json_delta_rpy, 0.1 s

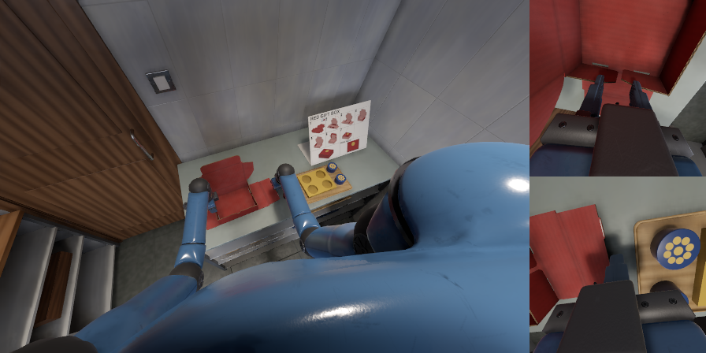R 517 -266 35, 22 0 -98, 2 -100 0, 0. L 516 95 69, 8 0 -100, -100 -1 -8, 44. Base. Camera 86 -25 898, 51 -19 -84, -35 -94 0

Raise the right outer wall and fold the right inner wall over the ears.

{"right": {"position": {"x": 1.3, "y": 0.2, "z": -0.6}}, "left": {"grip": 0.45}}
